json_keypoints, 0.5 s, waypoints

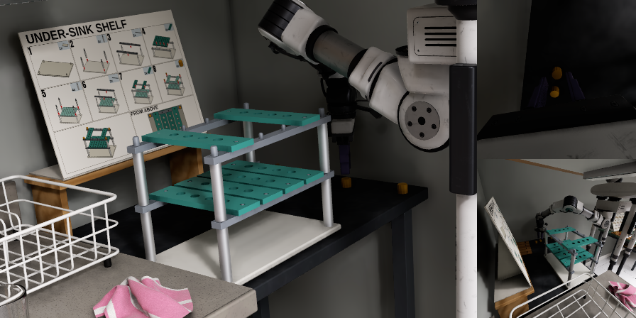R 673 -365 910, 0 0 -100, -50 87 0, 36. Base. Camera -320 1098 1406, 65 -72 -25, -75 -65 -9
{"arm": {"points": [672.6, -364.8, 1029.7, 686.6, -389.4, 909.8, 658.5, -340.9, 909.7]}, "base": [0.0, 0.0, 0.000]}

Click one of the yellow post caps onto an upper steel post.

{"arm": {"points": [671.8, -364.7, 997.1, 685.8, -389.2, 877.2, 657.7, -340.8, 877.1]}}
